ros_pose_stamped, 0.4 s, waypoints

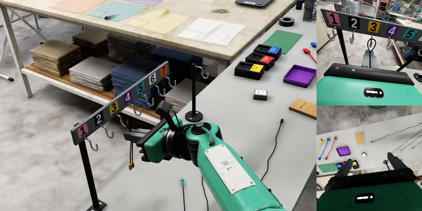R 642 -260 1177, 0 0 -100, 0 100 0, 110. L 885 239 992, 96 1 -27, 1 -100 -1, 1. Camera 416 724 1529, 51 -65 -57, -81 -58 -6
right_pose: {position: {x: 0.6424, y: -0.2605, z: 1.1773}, orientation: {x: 0.000, y: -1.000, z: 0.000, w: 0.001}}
right_gripper: {position: 0.1100}
left_pose: {position: {x: 0.8846, y: 0.2387, z: 0.9916}, orientation: {x: -0.798, y: -0.001, z: -0.602, w: 0.005}}
left_gripper: {position: 0.0015}

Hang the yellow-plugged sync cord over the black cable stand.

right_pose: {position: {x: 0.6420, y: -0.2602, z: 1.1776}, orientation: {x: 0.000, y: -1.000, z: 0.000, w: 0.000}}
left_pose: {position: {x: 0.8555, y: 0.2302, z: 0.9908}, orientation: {x: -0.798, y: -0.001, z: -0.603, w: 0.005}}
left_gripper: {position: 0.0002}
